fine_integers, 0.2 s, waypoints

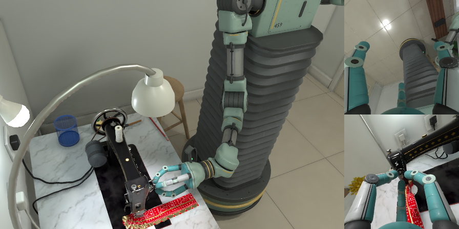R 405 -634 123, -2 -100 -2, -56 2 -83, 17, tips 0 -17 146, 14 8 146, -14 8 146. L 499 -29 450, 0 0 -100, 0 -100 0, 142, tips 0 82 147, 71 -41 147, -71 -41 147. Camera 893 -864 923, -65 34 -68, 41 91 7
40535,-63351,12261,5683,-18991,18542,1695,0,-1735,14627,1370,797,14616,-1398,825,14559,49869,-2950,45027,-31402,-1,29,14210,0,8202,14656,7110,-4105,14652,-7110,-4105,14652

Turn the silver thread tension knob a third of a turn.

40567,-63790,12225,5730,-18899,18926,2090,0,-1785,14655,1607,946,14679,-1562,934,14681,49892,-2912,45025,-31412,1,8,14210,0,8202,14656,7110,-4105,14652,-7110,-4105,14652
